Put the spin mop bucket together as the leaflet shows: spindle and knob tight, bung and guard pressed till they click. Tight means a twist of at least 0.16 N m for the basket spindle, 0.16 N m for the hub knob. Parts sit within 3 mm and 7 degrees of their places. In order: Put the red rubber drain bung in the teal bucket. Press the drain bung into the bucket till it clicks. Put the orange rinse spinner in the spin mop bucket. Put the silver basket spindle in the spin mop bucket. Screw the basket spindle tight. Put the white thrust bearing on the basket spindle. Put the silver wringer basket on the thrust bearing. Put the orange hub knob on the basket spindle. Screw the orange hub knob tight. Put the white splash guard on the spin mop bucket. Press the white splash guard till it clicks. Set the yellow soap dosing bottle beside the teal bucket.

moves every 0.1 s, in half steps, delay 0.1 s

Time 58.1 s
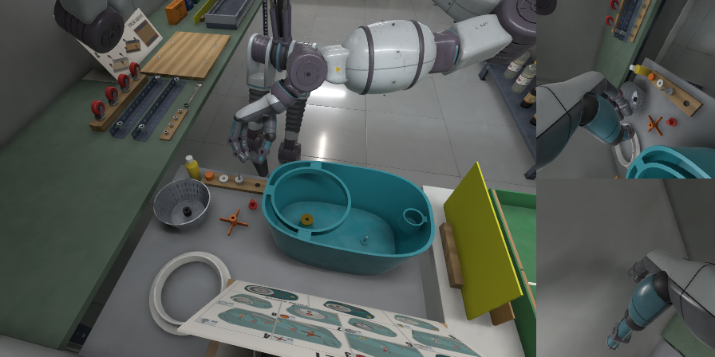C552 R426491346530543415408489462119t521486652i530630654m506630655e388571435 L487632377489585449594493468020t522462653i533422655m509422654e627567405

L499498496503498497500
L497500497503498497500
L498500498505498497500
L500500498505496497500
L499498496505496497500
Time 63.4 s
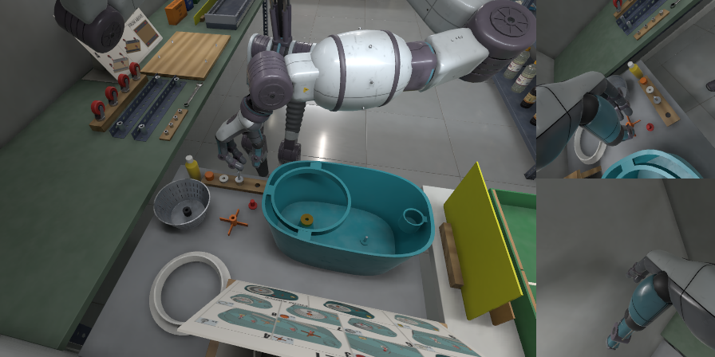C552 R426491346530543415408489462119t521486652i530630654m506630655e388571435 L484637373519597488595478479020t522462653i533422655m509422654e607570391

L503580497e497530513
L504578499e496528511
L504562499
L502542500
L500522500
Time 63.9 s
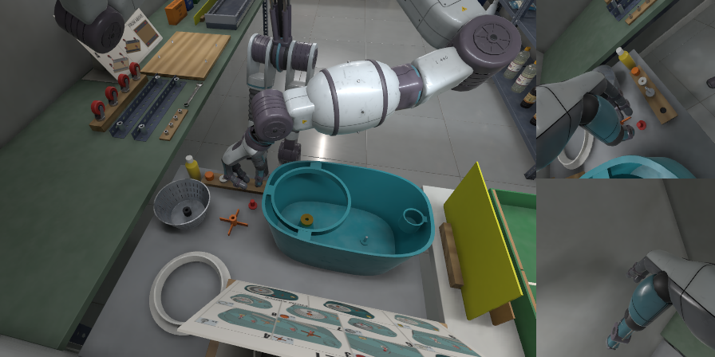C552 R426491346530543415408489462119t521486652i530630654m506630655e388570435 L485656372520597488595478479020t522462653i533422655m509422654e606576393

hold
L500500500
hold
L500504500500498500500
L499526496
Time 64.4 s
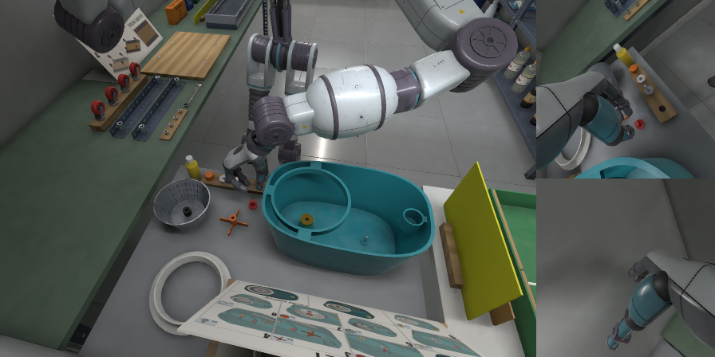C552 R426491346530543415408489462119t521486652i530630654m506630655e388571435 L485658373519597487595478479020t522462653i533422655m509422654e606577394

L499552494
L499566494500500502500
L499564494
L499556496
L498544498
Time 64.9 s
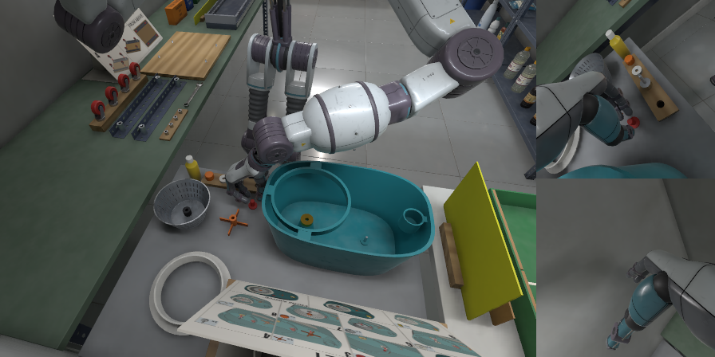C552 R426491345530543415408489462119t521486652i530630654m506630655e388571435 L484673371519597488596479480020t522462653i533422655m509422654e603584396

L500526500
hold
L500500500
hold
Lt500497500i500502500m500501501
Lt500494500i500506500m500504501
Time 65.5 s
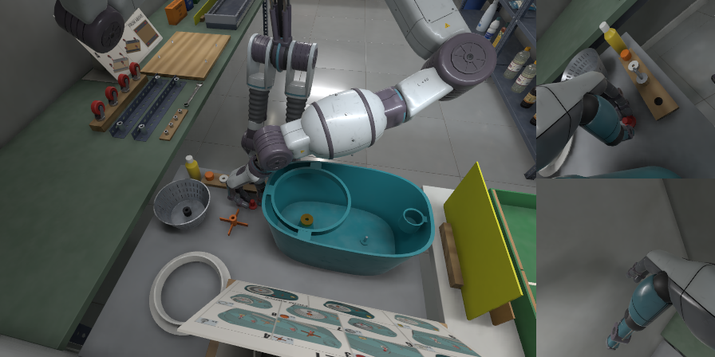C552 R426491346530543415408489462119t521486652i530630654m506630655e388571435 L484677371519597488596479480020t522462653i533422655m509421654e602585396

Lm500505500
Lt500495500i500506500m500506500
Lt500495500i500506500m500506500
Lt500495500i500506500m500506500
Lt500500499i500501499m500506499
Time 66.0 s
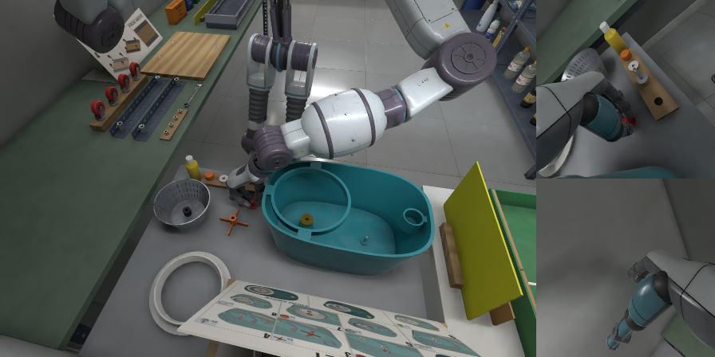C552 R426491346530543415408489462119t521486652i530630654m506630655e388571435 L484676371519597488596479480005t521455654i534430656m509430655e602585396

Lt500497499i500503499m500502499
Lt500494498i499504499
hold
hold
Lt501495499m500502499
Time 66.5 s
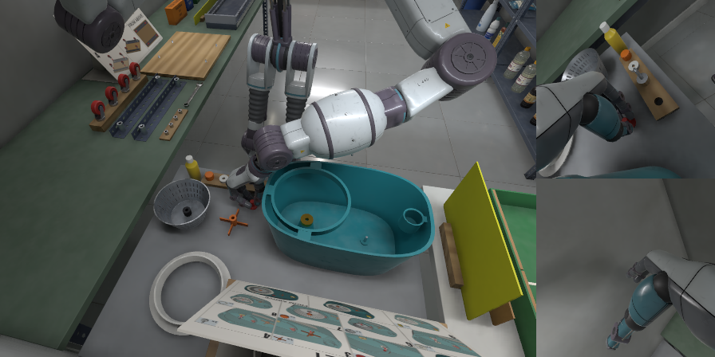C552 R426491346530543415408489462119t521486652i530630654m506630655e388571435 L484676371519597488596479480004t521455653i534431655m509430655e602585396

hold
L500498500
L500486500
L500472500500496500500
L496460501500488500500
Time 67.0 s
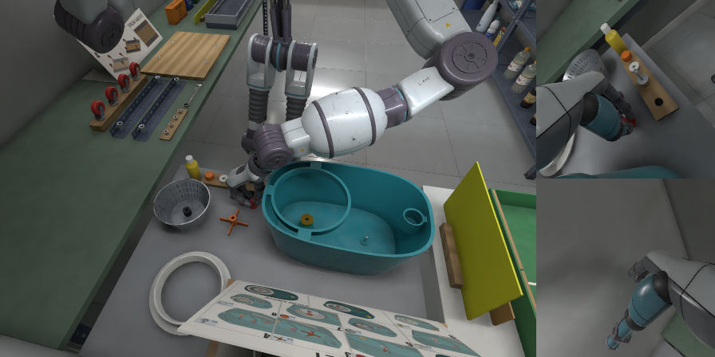C552 R426491346530543415408489462119t521486652i530630654m506630655e388571435 L484673371519597488596479481003t521454654i534431656m509430655e603584396

L492456502500478500500e505486495
L486448503500470500500
L484440503500464500500
L485438505500462500500
L485436505500462500500
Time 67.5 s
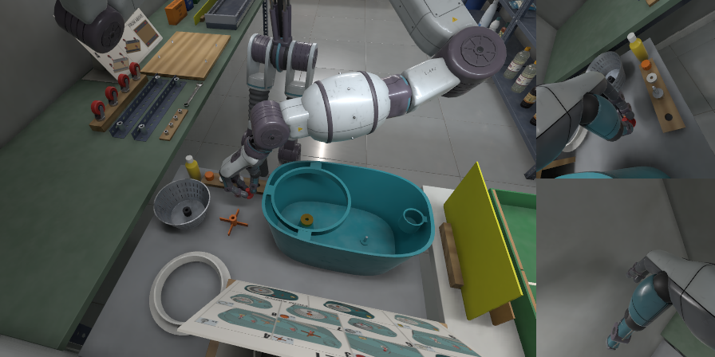C552 R426491346530543415408489462119t521486652i530630654m506630655e388571435 L481659372521598494598479508003t521454654i534431656m509430655e605582395

L487436505500462500500
L486438503500462500500
L492442502500462500500
L498444498500462500500
L507450492500462498500
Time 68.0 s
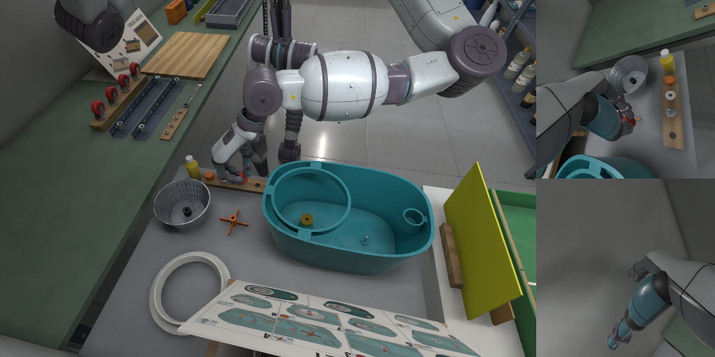C552 R426491346530543415408489462119t521486652i530630654m506630655e388571435 L479643373521598502589480541003t521454654i534431656m509430655e604581395

L512454489500464498500e503486493
L521458485500464500500
L528462480500462500500
L538470477502462498500
L544472474500462498500
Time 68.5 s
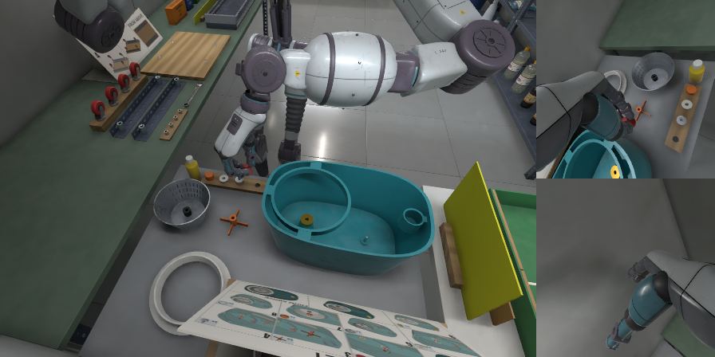C552 R426491346530543415408489462119t521486652i530630654m506630655e388571435 L484633370520598509572479567003t521454654i534431656m509430655e606578394

L550476469500462498500
L558482467500462498500
L566488463500462500500
L573492460500462500500e545474517
L580496454500462498500
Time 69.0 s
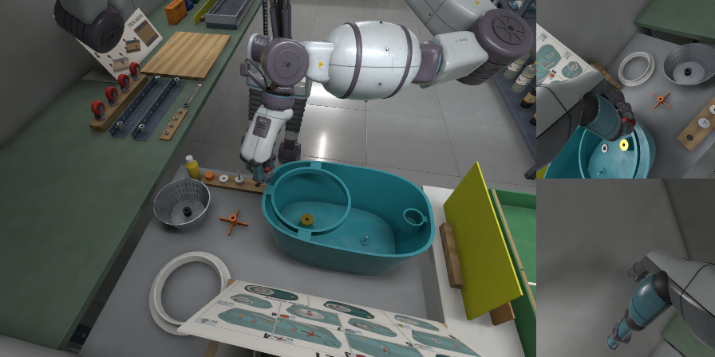C552 R426491346530543415408489462119t521486652i530630654m506630655e388571435 L499628361515598516544479587003t521454654i534431656m509430655e614575398

L578498454500466498500
L551500471500478500500
hold
L500500500
hold
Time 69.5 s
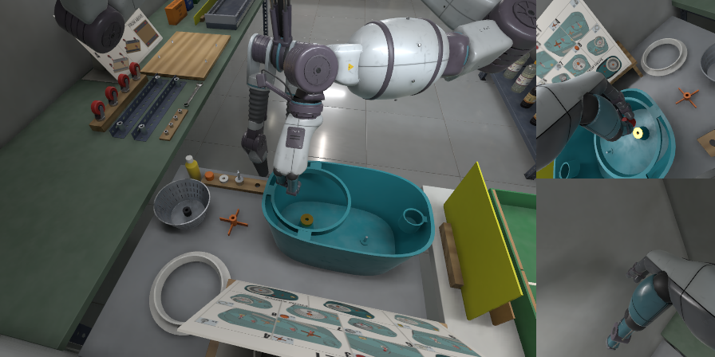C552 R427491346530543415408489462119t521486652i530630654m506630655e388571435 L512628354512597519525479594003t521454654i534431656m509430655e623570402

L498500500500500498500
hold
L520500489500492500500
L555500470500478500500
L580500456500466500500
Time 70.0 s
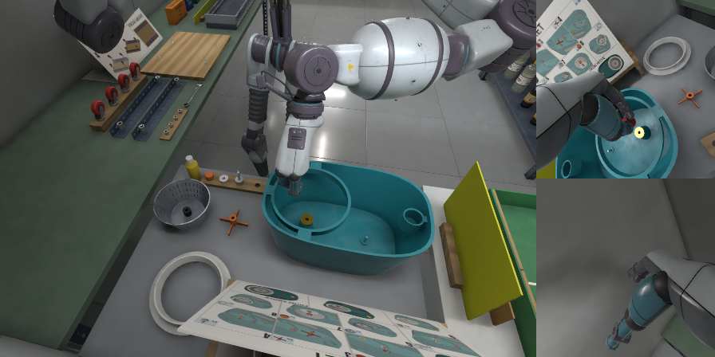C552 R426491346530543415408489462119t521486652i530630654m506630655e388571435 L516628351511597519518479596003t521454654i534431656m509430655e625569403

L588502452500462500500
L582502454500462498500e530474516
L575502457500462498500
L567504461500462498500
L560506466500464500500
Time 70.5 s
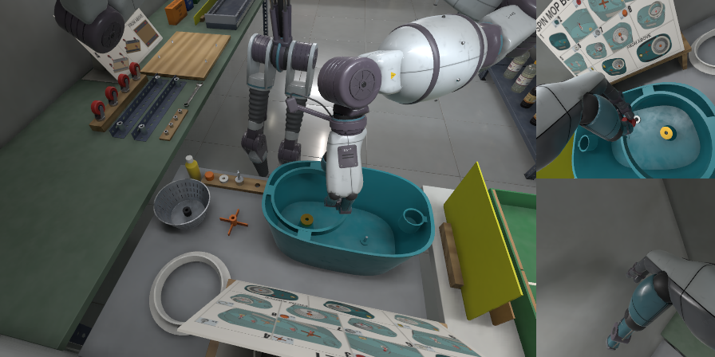C552 R426491346530543415408489462119t521486652i530630654m506630655e388571435 L537628339504597523484478596003t521454654i534431656m509430655e632563408

L557508469500466500500
L551508473500464498500
L542510477500464498500
L537512480500466498500
L531512483500466498500
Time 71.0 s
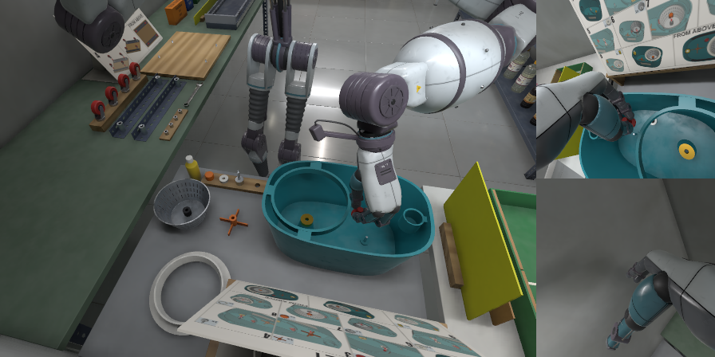C552 R426491346530543415408489462119t521486652i530630654m506630655e388571435 L550631332497597523454478586003t521454654i534431656m509430655e634563409

L526514486500466498500
L520514489500468498500e490506494
L517516492498468498500
L511516494498468498500
L506520499500468500500
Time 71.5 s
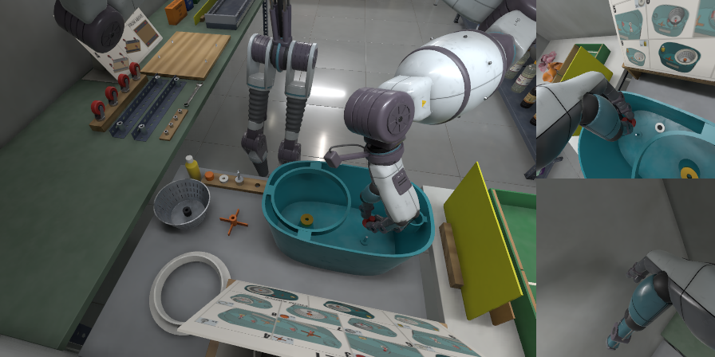C552 R426491346530543415408489462119t521486652i530630654m506630655e388570435 L555635330490597520430479568003t521454654i534431656m509430655e631566408

L502518500500468500500
L502518500500468498500
L500518500500470498500
L500518500502470500500
L502518502500468500500
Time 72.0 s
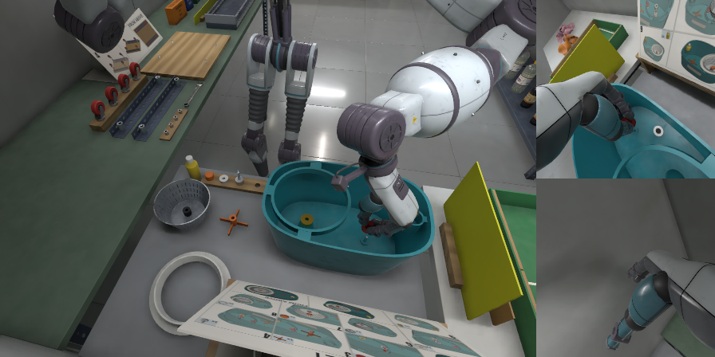C552 R426491346530543415408489462119t521486652i530630654m506630655e388571435 L555639329485597517414479547003t521454654i534431656m509430655e628570407

L500520502500468500500
L500518502500472498500
L500514500500476498500e486510493
L500510500500484500500
hold
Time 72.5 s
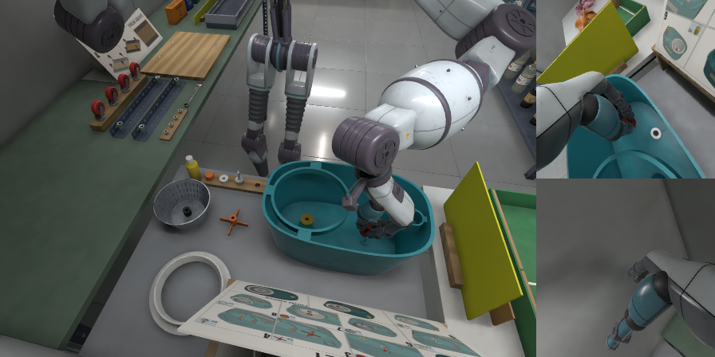C552 R426491346530543415408489462119t521486652i530630654m506630655e388571435 L555644330481597512405479523003t521454654i534431656m509430655e623575406

hold
hold
L500526500
L498558500
L496586501
L494592499500500500500
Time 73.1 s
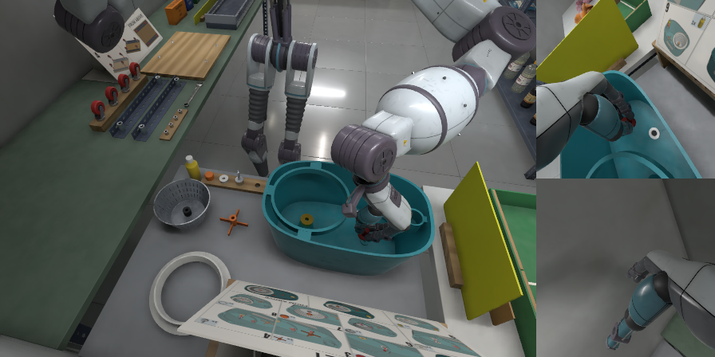C552 R426491346530543415408489462119t521486652i530630654m506630655e388571435 L555652330481597513405478523003t521454654i534431656m509430655e621580406

L485584497
L472568496e468530495
L467548497
L469530497
L481516498
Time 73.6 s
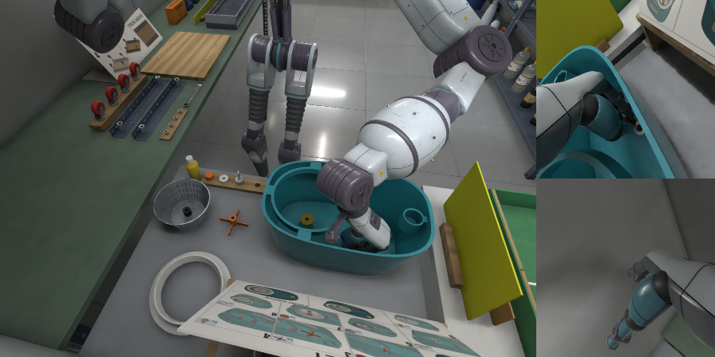C552 R426491346530543415408489462119t521486652i530630654m506630655e388570435 L550669329481597513405478522003t521454654i534431656m509430655e615586406

L494506499
hold
hold
hold
L500504500
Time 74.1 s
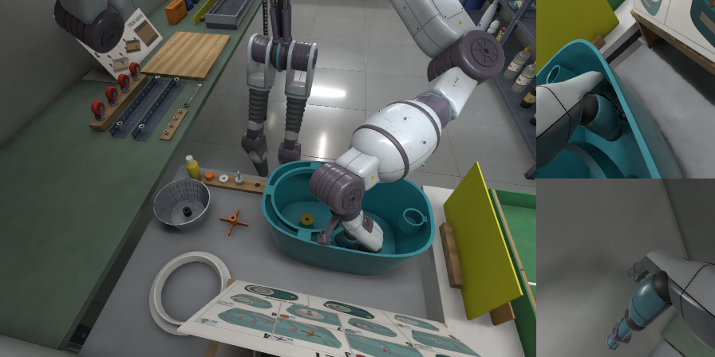C552 R427491346530543415408489462119t521486652i530630654m506630655e388571435 L547671329481597513405478523003t521454654i534431656m509430655e612588405

L502508500500498500500
L502510500
L500510500
L500510500
L500510500
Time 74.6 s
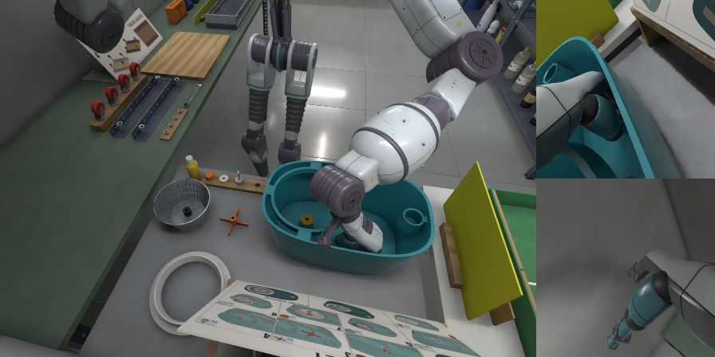C552 R426491346530543415408489462119t521486652i530630654m506630655e388571435 L548673329481597513405478522003t521454654i534431656m509431655e612589405

L500498500
L498496502
hold
hold
hold
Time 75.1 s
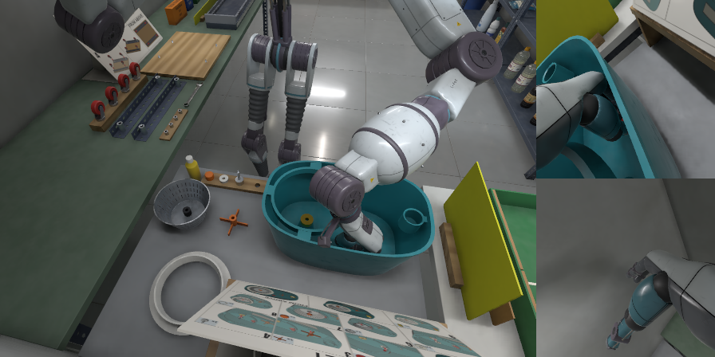C552 R426491346530543415408489462119t521486652i530630654m506630655e388571435 L548673329481597513405478522003t521454654i534431655m509431655e612589405

hold
Lt501497499i500502499m500501500
Lt500499500i500501500
Lt500501500i500499500m500499500
hold
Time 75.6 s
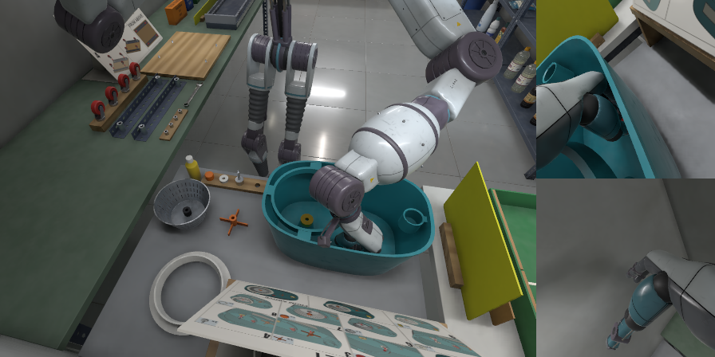C552 R426491346530543415408489462119t521486652i530630654m506630655e388571435 L548673329481597513405478522004t521455654i534431655m509430655e612589405

Lt500501500i499499500m500499500
Lt500501500i500499500m500498500
Lt500504500i500496500m500496500
Lt500506499i500490499m500492499
Lt500506500i500492499m500493500
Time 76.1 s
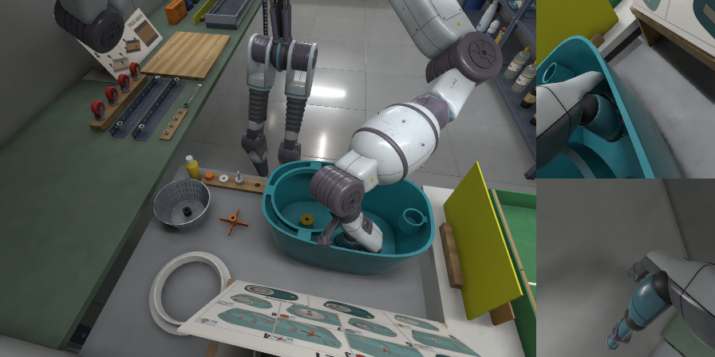C552 R426491346530543415408489462119t521486652i530630654m506630655e388571435 L548673329481597513405478522010t521458654i534427656m509427655e612589405

Li500496499m500496500
Lt500501500
hold
hold
hold
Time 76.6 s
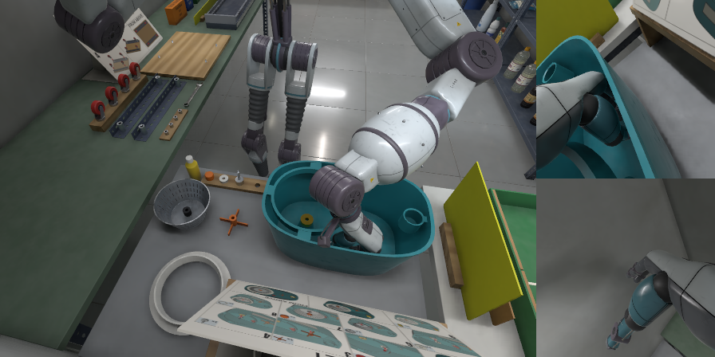C552 R426491346530543415408489462119t521486652i530630654m506630655e388571435 L548673329481597513405478522020t521462653i534421654m509422654e612589405

L500498500500500502500
L500498500500500508500
L502500502497498513500
L502500502497498515500
L503500503498498517500
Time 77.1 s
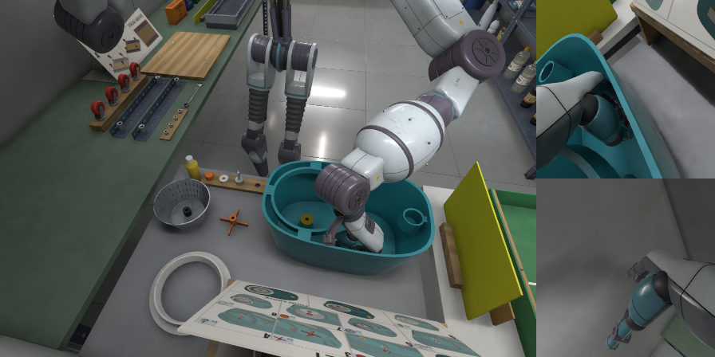C552 R426491346530543415408489462119t521486652i530630654m506630655e388571435 L547673329475596511406473521020t521462653i534421654m509422654e614589407

L500500502496498517500
L500500502497498515500
L502500500498500509500
hold
hold
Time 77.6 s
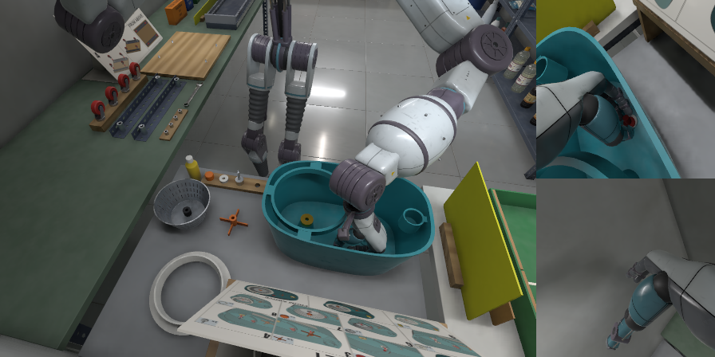C552 R426491346530543415408489462119t521486652i530630654m506630655e388571435 L547673329464593509410463521020t521462653i534421654m509422654e620587411

L500498502
L500486500
L504476499
L515480495
L527494490
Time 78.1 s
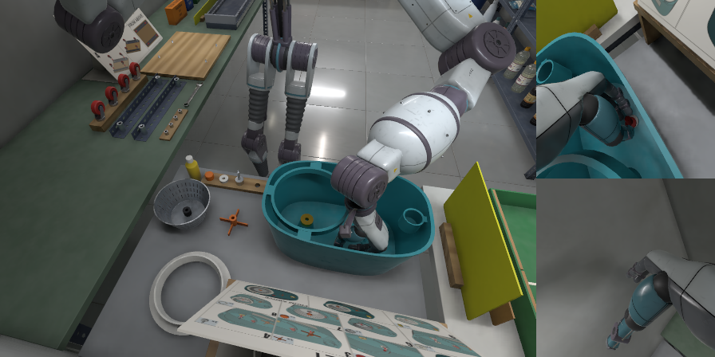C552 R426491346530543415408489462119t521486652i530630654m506630655e388571435 L548669329464593509410463522020t521462653i534421654m509422654e621586411

L527504490
L521506491
L511506496
L504502499
hold
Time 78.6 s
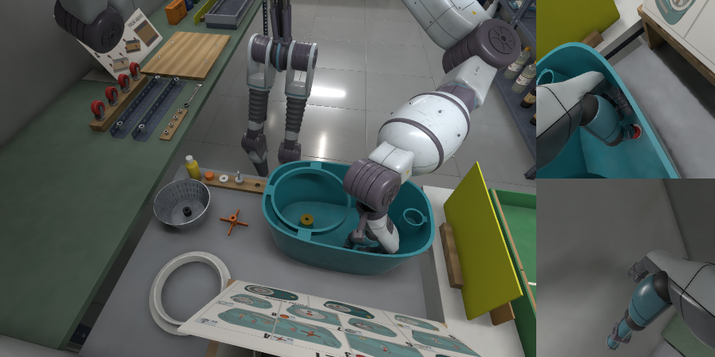C552 R426491346530543415408489462119t521486652i530630654m506630655e388571435 L553670327464593509410463521020t521462653i534421654m509422654e623585411

hold
L500502500
L500506500
L500512500
L500512500
L500512500
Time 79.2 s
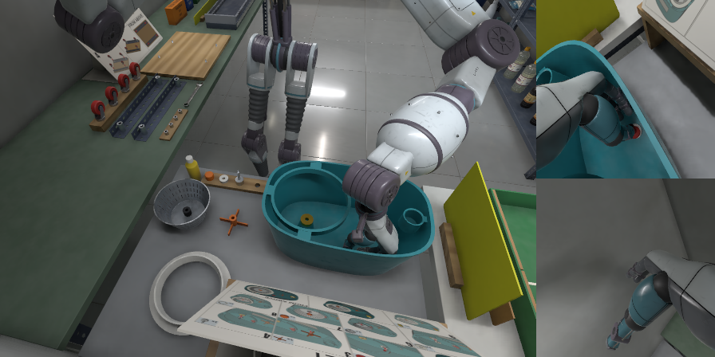C552 R426491346530543415408489462119t521486652i530630654m506630655e388571435 L553672327464593509410463521020t521462653i534421654m509422654e622586412

L498512502
L497514503
L497516505
L496512501
L498506500
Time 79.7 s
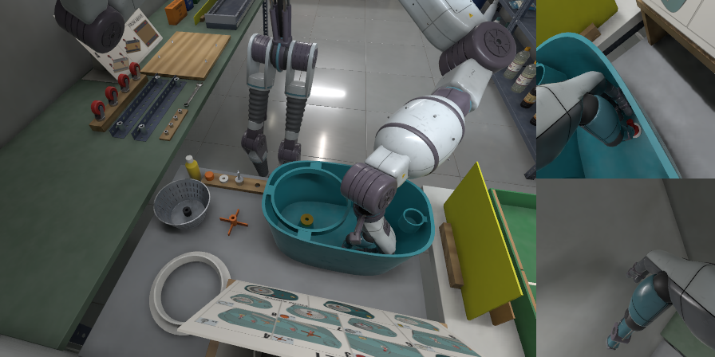C552 R426491345530543415408489462119t521486652i530630654m506630655e388571435 L552675328464593509410462521021t521463653i534421654m509422654e622587412

L498510502t501499500
L500512502
L502514500t502497499
L502516500
L502516500t503495499
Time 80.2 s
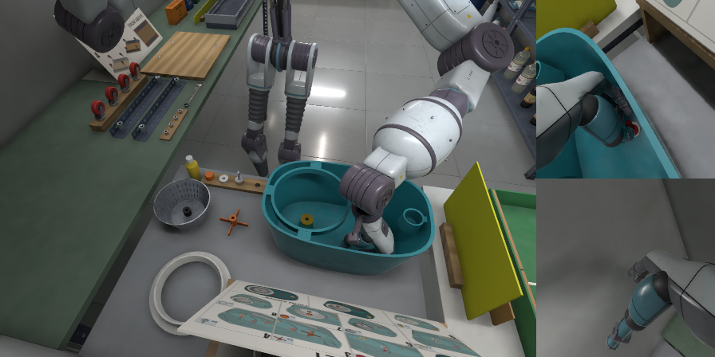C552 R426491346530543415408489462119t521486652i530630654m506630655e388571435 L552676328463593509410462522024t520466654i534421654m509422654e621588412

Lt503493499
Lt504492499
hold
Lt504491499
Lt505490499
L502518500t505489499
L502522500t505489499
L504524499t506488499
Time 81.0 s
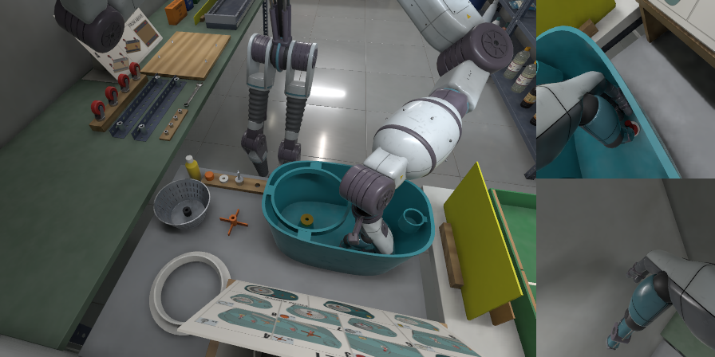C552 R426491346530543415408489462119t521486652i530630654m506630655e388571435 L552676328462592509410462522024t520466654i534421654m509422654e621588412

L504526499
L502526500t506487498
Lt507486498
L500528500t507485498
hold
Lt508485497
L502528502t508484497
hold
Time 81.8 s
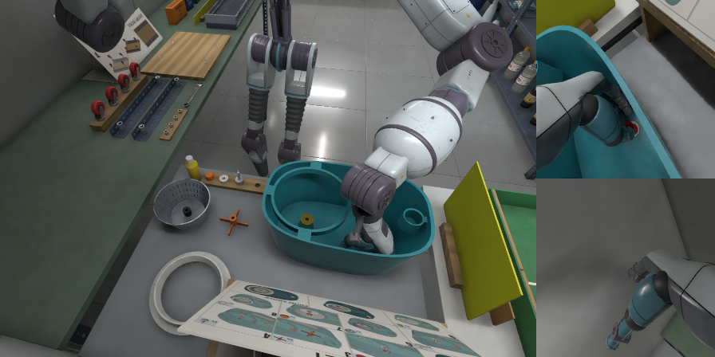C552 R426491347530543415408489462119t521486652i530630654m506630655e388571435 L552676328462592509411461522023t520464654i534421654m509422654e621588413

hold
L504526499t508484496
hold
hold
Lt508484496
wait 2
L505528497
L505530497t508484496
L506532499
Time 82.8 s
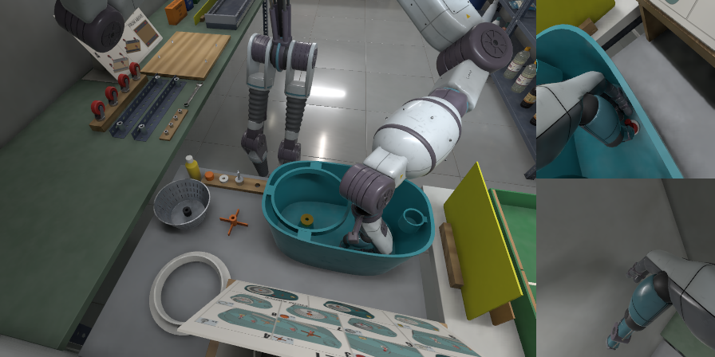C552 R426490347530543415408489462119t521486652i530630654m506630655e388571435 L551676328462592509411461522022t521463653i534421654m509422654e621588413

L504532499501498496500t509483496
hold
Lt509482497
L506534499
hold
hold
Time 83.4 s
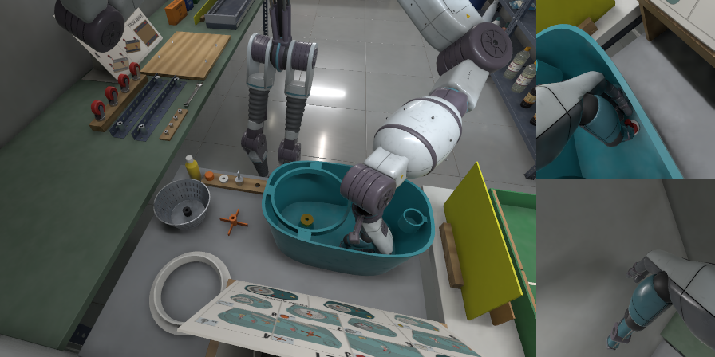C552 R426490347530543415408489462119t521486652i530630654m506630655e388571435 L551676328461592509411460522022t521463654i534421654m509422654e621588413

L504534499
Lt510482496
hold
Lt510482495
Lt510481495
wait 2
L502514500502500498500t510484496i500498500m500498500
L500496500500500500500t510487496i500496500m500496500
L502492498
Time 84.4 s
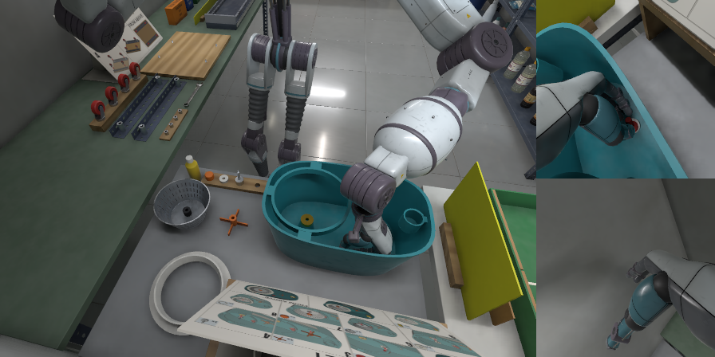C552 R426491346530543415408489462119t521486652i530630654m506630655e388571435 L551675329460591509411459522015t527455652i534420654m509420654e622588413

L502492498t503496498i500498500
Lt500502500
Lt497506502
Lt493512503
L500504500t493512503
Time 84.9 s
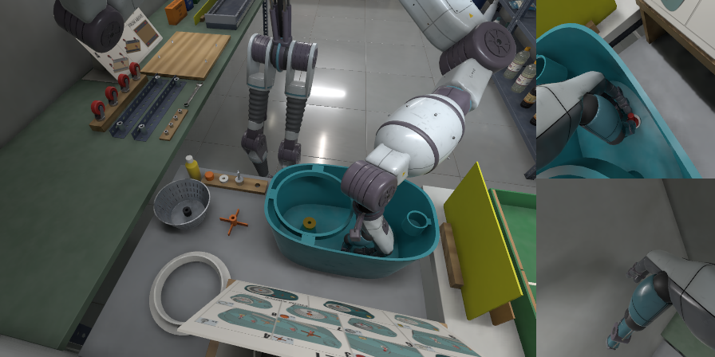C552 R426490346530543415408489462119t521486652i530630654m506630655e388570435 L551673328461592508411460522019t527457652i534418654m509418654e622587413

hold
hold
L501506504t499502500
L501506504
hold
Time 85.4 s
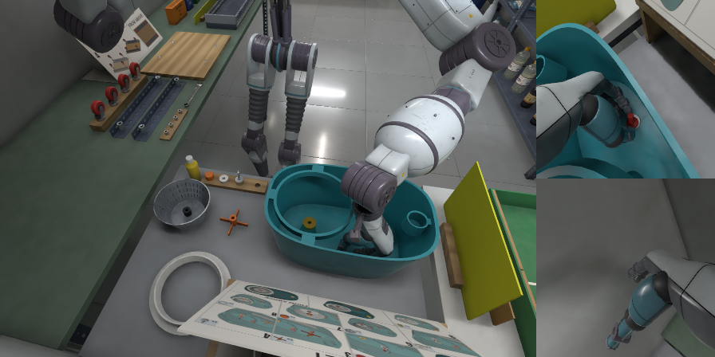C552 R426490346530543415408489462119t521486652i530630654m506630655e388570435 L551674328461592508411460522028t522466653i534418654m509418654e622587413

L502504502
hold
hold
L497502497502500498500
L496500493501500496500
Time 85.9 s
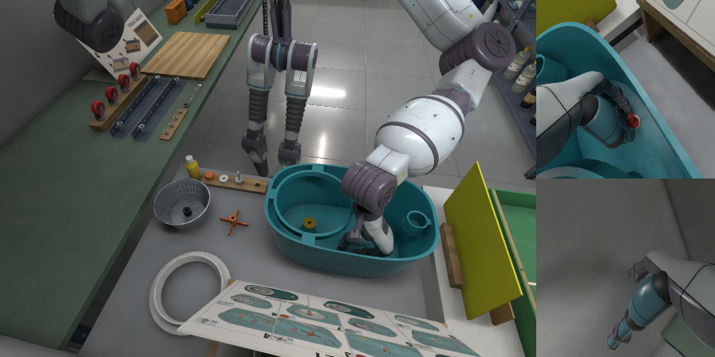C552 R426490346530543415408489462119t521486652i530630654m506630655e388570435 L551674328461592509411460522028t522466653i534418654m509418654e622587413

L494498489501500494500
L494498489501500494500
L494500489501500494500
L496500491501500494500
L497500495
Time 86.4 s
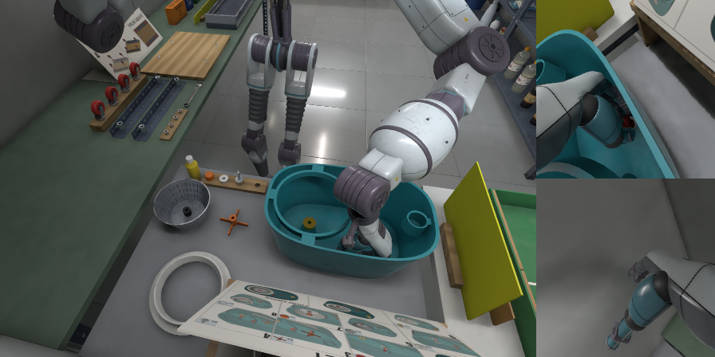C552 R426491346530543415408489462119t521486652i530630654m506630655e388570435 L550674325467594509409465521028t522466653i534418654m509418654e617589410

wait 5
L500500500
hold
hold
hold
L497500505t499496500i500503500m500504500
L496500509t499495500i500504500m500505500
